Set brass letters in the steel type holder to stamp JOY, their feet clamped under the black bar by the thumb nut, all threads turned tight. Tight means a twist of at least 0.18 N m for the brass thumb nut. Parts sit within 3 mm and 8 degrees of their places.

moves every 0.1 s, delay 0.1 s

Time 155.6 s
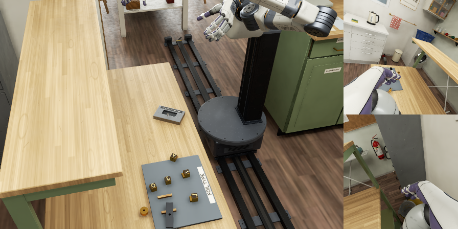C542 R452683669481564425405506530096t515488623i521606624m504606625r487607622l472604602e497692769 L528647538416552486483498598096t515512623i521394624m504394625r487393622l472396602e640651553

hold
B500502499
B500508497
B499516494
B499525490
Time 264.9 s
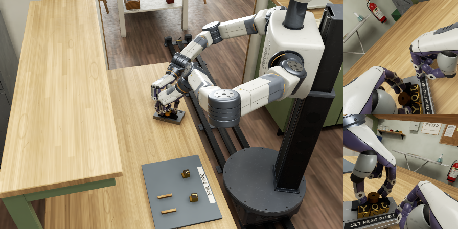C542 R487742540493581442419461455000t521544580i517551625m506543574r490540566l477538560e552715649 L495737524500600501598500520034t515478624i523429625m506429625r490460566l479461559e532666452

L500501500499448499500
L500501500499449499500e478503542
L500501500499463499500e486499530
L500500500499484499500
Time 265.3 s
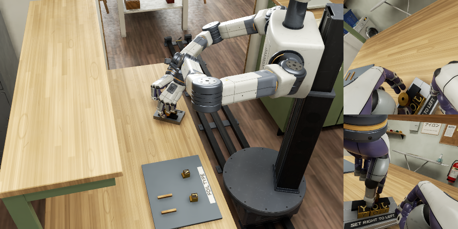C542 R487742540493581442419461455000t521544580i517551625m506543574r490540566l477538560e552715649 L495737524500600501564500577034t515478624i523429625m506429625r490460566l479461559e525667465

hold
hold
Lt500497500i500502500m500502500
Lt500495500i500505500m500505500
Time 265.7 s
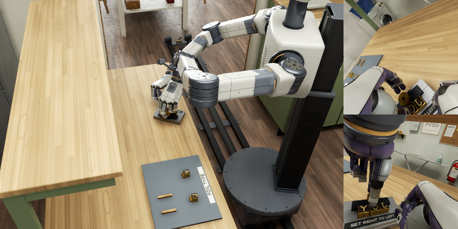C542 R487742540493581442419461455000t521544580i517551625m506543574r490540566l477538560e552715649 L495737524500600500553500585034t515478624i523429625m506429625r490460566l479461559e523667468

L499501500
Lt499495500i500505500m500505500
Lt499500500i500505500m500505500
Li500505500m500505500
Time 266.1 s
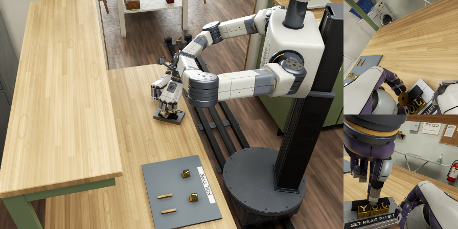C542 R487742540493581442419461455000t521544580i517551625m506543574r490540566l477538560e552715649 L495737524500600500553500585024t515473625i523435625m506435625r490460566l479461559e523667468

Lt500497499i500501499m500501499
Lt501485496i499505498m500505497r500500498l500500499
Lt502474492i499509497m499509496r500500497l500500497
Lt503470490i498513496m499512495
L499501499500501500500t503472490r500500497l501500497
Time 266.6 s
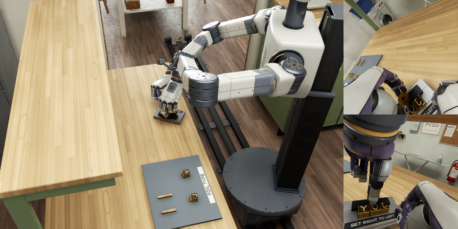C542 R487742540493581442419461455000t521544580i517551625m506543574r490540566l477538560e552715649 L495737524500600500553500585020t515472624i523436625m506437625r490460565l479461558e523667468

Ri500501500 L499501499500515500500i498514496m500513495r500500497
L498501499500536500500l501500498e513492475
L498501499500548500500m500512495r500500497l500500498
L499501500500551500500i498513495l500500498
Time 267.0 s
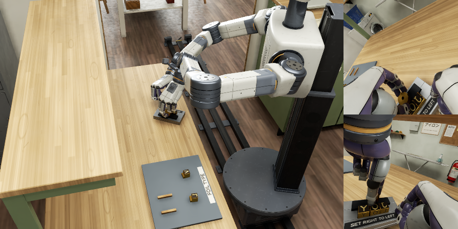C542 R487742540493581442419461455000t521544580i517551625m506543574r490540566l477538560e552715649 L495737524500600500572500569019t515471624i524437625m506437625r490460561l479460555e526665463

L498501500500552500500e528499457
L498501500501552500500r500499498l500499498
L499501500501550500500e531501464
L499501500501549500500
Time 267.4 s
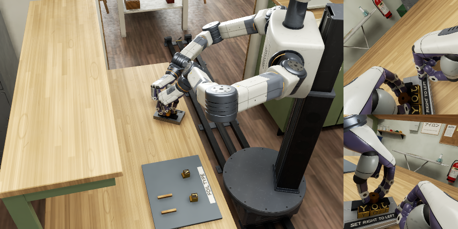C542 R487742540493581442419461455000t521544580i517551625m506543574r490540566l477538560e552715649 L495737524501600499600499500019t516471624i524437625m506438625r490460559l479460553e537665446

Ri499501500 L499501501501545500500r500499498l500499499e521495481
L500501501501538500500
L500501501501533500500
L499501500501532500500r499498499
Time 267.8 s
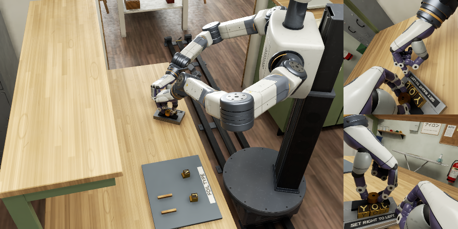C542 R487742540493581442419461455000t521544580i517551625m506543574r490540566l477538560e552715650 L495737524501600499575499434019t515471624i524437625m506437625r490459556l478459551e547663437

L499501500500531500500
L499501501500531500500e497518499
L499501501500531500500e496530498
L499501501501536500500e491535504
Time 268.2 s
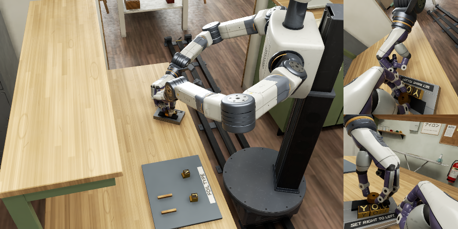C542 R487742540493581442419461455000t521544580i517551625m506543574r490540566l477538560e552715650 L495737524500600499538499408019t515471624i524437625m506437625r490457556l478459551e546669436

L500501501500542500500e486531510
L500501500500546499500
L500501500500549499500
L500501501500543500500
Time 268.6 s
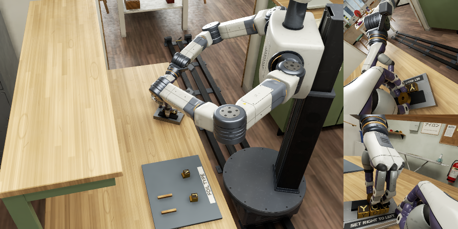C542 R487742540493581442419461455000t521544580i517550625m506543574r490540566l477538560e552715650 L495737524500600500486500401019t516471624i524437625m506437625r490457556l478459551e541678441

L500501501500531500500
L501501500500521499500t500472489
L501501500500516499500e491497512
L501501500499514500500
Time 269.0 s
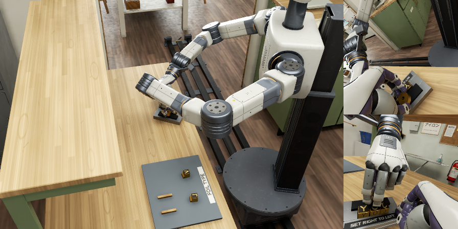C542 R487742540493581442419461455000t521544580i517550625m506543574r490540566l477538560e552715650 L495737524500600501440501420019t516471624i524437625m506438625r490457556l478459551e533681450

L501501500499513500500
L500501500499511500500
L500501500499510500500
Ri499502500 L501501500499507500500
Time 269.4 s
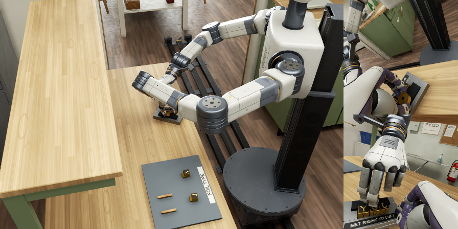C542 R487742540493581442419461455000t521544580i517550625m506543574r490540566l477538560e552715650 L495737524500600501426501432019t516471624i524437625m506438625r490457556l478459551e530680454

Ri499502500
Ri499502500
Ri499502500 L500501500500501500500
Ri499502500
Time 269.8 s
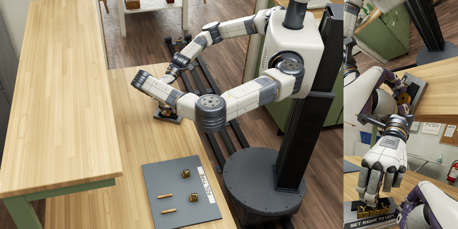C542 R487742540493581442419461455000t521544580i517550625m506543574r490540566l477538560e552715650 L495737524500600500423500437019t516472624i524437625m506438625r490457556l478459551e529680455

Ri499502500
Ri499502500 L500501500499506500500
Ri499502500 L500501500499514500500
L500501500499518500500t499472489m500511495
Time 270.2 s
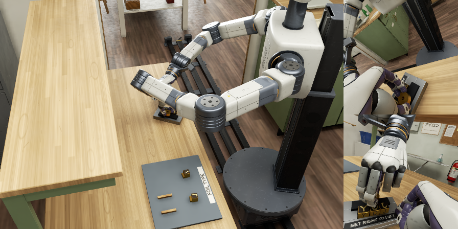C542 R487742540493581442419461455000t521544580i517550625m506543574r490540566l477538560e552715650 L495738524500600501419501442019t517471624i524437625m506438625r490457556l478459551e528680457

L500501500499517500500
L500501500499514500500
Ri499502500 L500501499499513500500t496472489
L500501499499512500500
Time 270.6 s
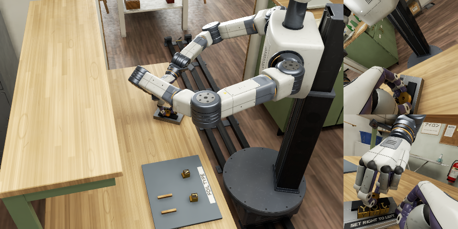C542 R487742540493581442419461455000t521544580i517551625m506543574r490540566l477538560e552715650 L495738525500600501408501460019t519471624i523437625m506439625r490457556l478459551e526681461

L500501499499511500500e497496507
Ri499502500 L501501499499508500500t492472489m500509496
hold
L500501498t490472489
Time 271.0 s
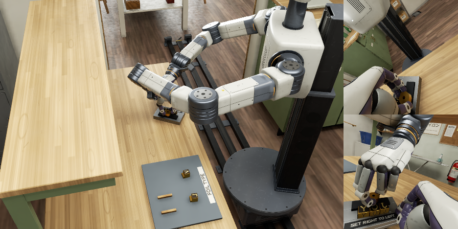C542 R487742540493581442419461455000t521544580i517551625m506543574r490540566l477538560e552715650 L495738525500600501404501474019t521471624i523436625m505440624r490457556l478459551e524680465

hold
Lt489472489
L500501498499504500500
L501501498499509500500t488472489
L501501499499512500500
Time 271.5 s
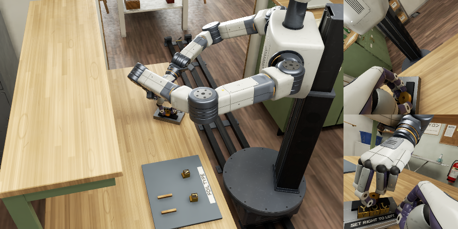C542 R487742540493581442419461455000t521544580i517551625m506543574r490540566l477538560e552715650 L495738525501600501403501475019t518471624i523436625m505438625r490457556l478459551e524680465

L500501500499513500500
L500501499499512501500
L501501499499511501500
L500501499499508500500t491473489m501510495
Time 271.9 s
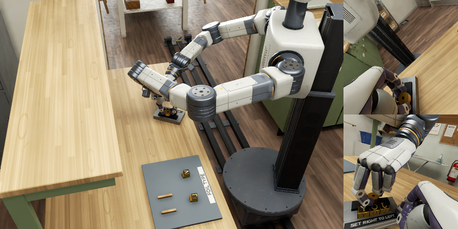C542 R487742540493581442419461455000t521544580i517551625m506543574r490540566l477538560e552715650 L495737524500600501400500493019t517471624i523436625m505438625r490457556l478459551e523680468

L500501499499505500500
hold
hold
Lt502476492m500509497
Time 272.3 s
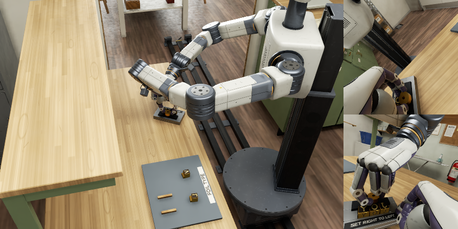C542 R487742540493581442419461455000t521544580i517551625m506543574r490540566l477538560e552715650 L495738525501600501400501499017t507470623i524437625m506439624r490457556l478459551e522680469

Ri499502500 Lt507497500i499505498m500502499
Lt504518507i500497501m500496502
Lt503521507i500494501m500494501
Lt503522506i500493501m500493501
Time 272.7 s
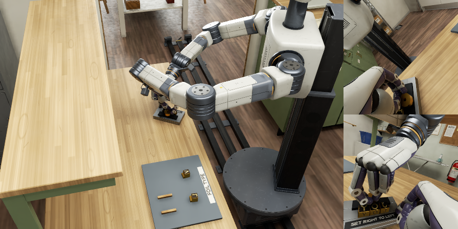C542 R487742540493581442419461455000t521544580i517551625m506543574r490540566l477538560e552715649 L496737525501600501400501500000t503453617i523439624m506441624r490457556l478459551e522680469

Lt505523505i500493500m500492500r500501502l500501502
Ri499501500 Lt509520504m500493501r500501504l501503503
Lt512514503r501503505l500502505
Ri499501500 Lt507503501i500499500r500501506l500501503
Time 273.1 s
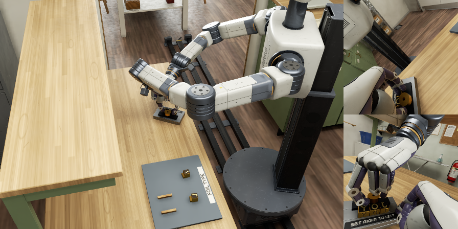C542 R487742540493581442419461455000t521544580i517551625m506543574r490540566l477538560e552715650 L495738524500600500400500500035t510480624i523430625m506431625r490459559l479461554e522680469

L499500500499486500500t503496500r500500504l500500502e504498491
L499501501500465500500m500499500r500499503l501500502
L499501501500451500500m500499500r500500502e517500465
L499500500500448500500r500500502l501500502
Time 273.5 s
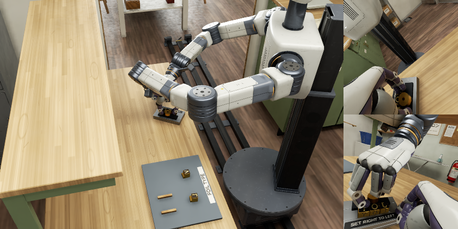C542 R487742540493581442419461455000t521544580i517551625m506543574r490540566l477538560e552716650 L495738525500600500403500475034t515479625i523430625m506430625r490459564l478461557e524680465

L499500500500460500500l500500502
L499500500501481500500r500500501
hold
hold
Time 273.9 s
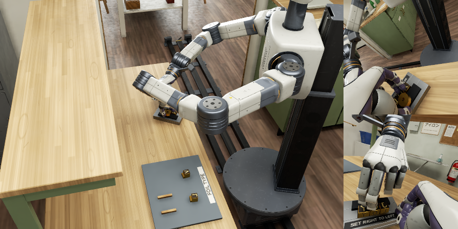C542 R487742540493581442419461455000t521544580i517551625m506543574r490540566l477538560e552715650 L495737525500600500430500428034t515478624i523430625m506429625r490459566l479461559e531680453

Lt500499500m500501500
Lt500495500i500504500m500505500
hold
L499501500t500495500i500504500m500505500
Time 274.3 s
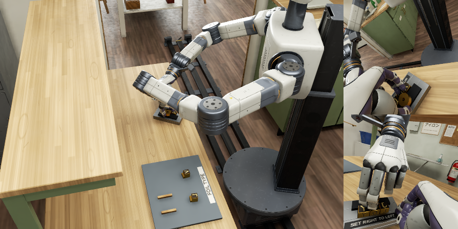C542 R487742540493581442419461455000t521544580i517551625m506543574r490540566l477538560e552715650 L495737525500600500430500428028t515476625i523433625m506433625r490459566l478461559e531680453

Lt500501500i500504500m500505500
Li500504500m500505500
Li500504500m500505500
Li500504500m500505500
Li500504500m500500499
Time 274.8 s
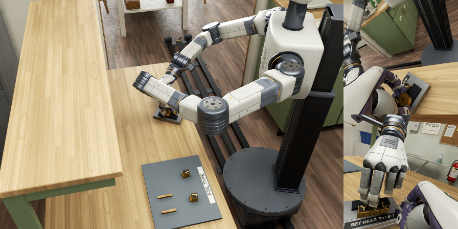C542 R487742540493581442419461455000t521544580i517551625m506543574r490540566l477538560e552715650 L495737525500600500430500428024t515477625i523438625m507439626r490459566l478461559e531680453

Lt500492498i500502499m500503498
Lt501480495i499507497m499508496r500500498l500499498
Lt502477494i499509497m499511496r500500497l501500497
Ll501499497
L499500500500504500500i498509497r500500497l501499498
L499501499500511500500r500500497l501500498
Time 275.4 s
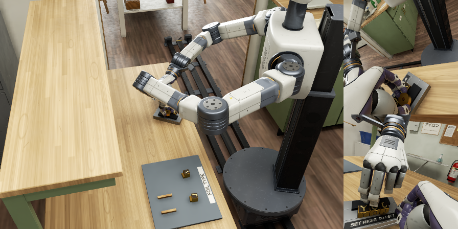C542 R487742540493581442419461455000t521544580i517551625m506543574r490540566l477538560e552715650 L495737525500600500430500429020t515474624i524439625m506439625r490459563l479460556e531680453

L499501499500513500500t501480494i498510497l500500498
L499501499499511500500r500500497l500500498
L499501499499508500500t499477493i498512496m500511495l500500498
Lt499475491i498514495m500513494r500499497l500499498
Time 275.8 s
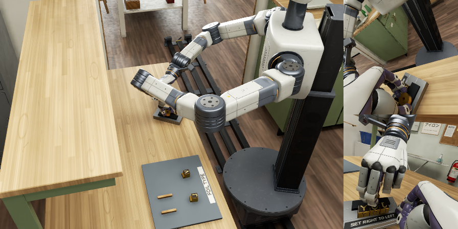C542 R487742540493581442419461455000t521544580i517551625m506543574r490540566l477538560e552715650 L495737525500600500419500441019t518473624i524438626m506440625r490459560l479460554e528681457

Lt498472490i498516494m500514494l500499498
Lr500499498
Lt498474491i498515495m500513494
Lt498487496i499507497m500506497
Lt500500499i499500500m500499500r500500501l500500501
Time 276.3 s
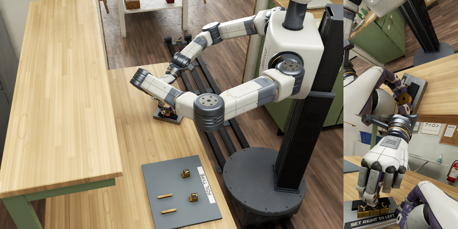C542 R487742540493581442419461455000t521544580i517551625m506543574r490540566l477538560e552716650 L495737525500600500418500443020t519473624i524438625m506440625r490458557l479459551e528681457

Lt500502500i499497500m500497500
Lt500504500i500496500m500496500
Lt499511500i500487500m500485500r500500502l500500502
Lt498518500i500478499m500476499l500500503
Lt497513500i500476499m500477499r500503504l501502505
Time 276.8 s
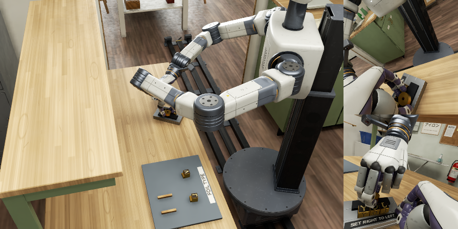C542 R487742540493581442419461455000t521544580i517551625m506543574r490540566l477538560e552715650 L495738524500600500418500443037t518481624i524429625m506429625r491459559l478459553e528681457

Li499483498m500484498r500503504
Li500498500m500498500l500500502
Lt499500500i500505501m500504501r500500502l500500502
L499493500
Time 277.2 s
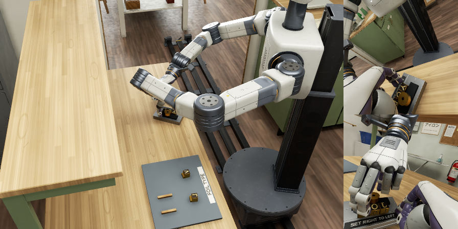C542 R487742540493581442419461455000t521544580i517551625m506543574r490540566l477538560e552715650 L495738524500600500418500443065t516491624i523411624m506412624r491461563l479460557e528681457

L499481500r500499501
R500498501e500500500 L504470497501494499500r500499501l500500501e506486490
R500485501e497491503 L513464492502486498500i500501500e516484476
R508469506i499502500 L521468486503478497500r499499501e527490463
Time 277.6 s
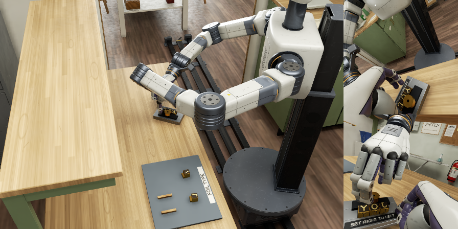C542 R487741540494582443419463455000t521544580i517549625m506543574r490540566l477538560e552714650 L496728524501600501422501438061t515491624i524415625m506415625r491460565l479461559e532676452

R521459515i500501500 L527478482504471496500r499499501e539495454
R533466525i500501500 L529489481505467496500
R542481534i500501500 L529495482505466497500r500500501
R544490536i500501500 L528497483506465498500
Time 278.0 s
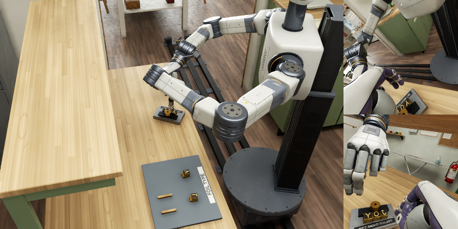C542 R497727548493582443419462455000t521544580i518546624m506543574r490540566l477538560e558710663 L508720516504600508456509411061t515491624i523416625m506415625r490460566l478461560e551676432

R542497532i500501500 L529499483506467498500
R534499526i500501500 L528500483506470499500
R526500521i500501500 L525500483505473500500
R516500512i500501500 L522499486504479500500
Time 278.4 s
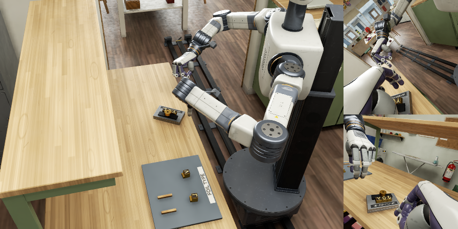C542 R512725560493582443419462455000t521544580i518545624m506543574r490540566l477538560e568709674 L518719510500599516497516401061t515491624i523416625m506415625r490460566l478461560e571678421

R506501505i499503501 L520500488503484500500
L514501491502489500500
Ri499504501
Ri500502501 L500500500
